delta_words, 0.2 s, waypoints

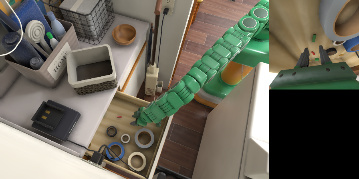R -33 1054 330, -50 86 8, -23 -4 -97, 36. Camera 1104, -2 89 45, 100 3 0

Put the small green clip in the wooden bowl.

R left 1 down 17 near 5 tipnear 1 ccw 2
